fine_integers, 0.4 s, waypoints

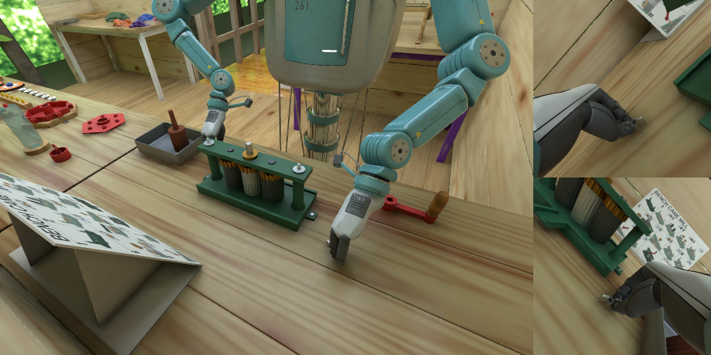R 417 -196 17, 14 2 -99, 98 14 14, 0, tips 15 37 125, 21 53 126, 4 51 125. L 582 257 17, 14 -1 -99, -99 6 -14, 0, tips 15 -36 125, 21 -51 126, 4 -52 125. Base. Camera 905 312 484, -64 -42 -64, -51 86 -7
41695,-19609,1714,19899,23023,1587,0,1457,3742,12484,2142,5253,12603,441,5085,12518,58168,25738,1723,-20848,22150,-1566,23,1482,-3629,12455,2138,-5128,12576,423,-5176,12490,0,0,0

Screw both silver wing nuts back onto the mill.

41695,-19609,2314,19892,23020,1596,0,1649,5170,11955,1969,4079,12186,439,4730,12286,58168,25738,2323,-20767,22300,-1453,0,1677,-4929,12055,1953,-3970,12180,422,-4945,12338,-20,10,1
